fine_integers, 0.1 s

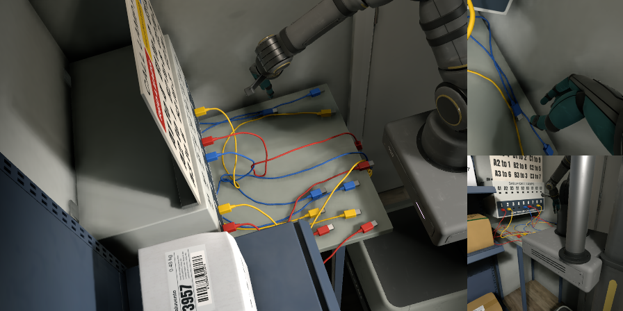R 404 -285 946, -11 11 -99, 25 -96 -14, 14, tips 13 21 105, 13 58 105, 5 36 63. Base. Camera 509 484 1883, 2 -55 -84, -96 23 -17
40395,-28545,94578,-29873,-3981,1483,1373,1270,2097,10466,1281,5828,10519,542,3633,6251,0,0,0

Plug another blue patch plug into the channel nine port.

40820,-29165,91343,-31220,-492,-433,1380,1255,2100,10468,1277,5803,10519,539,3642,6271,1,1,1
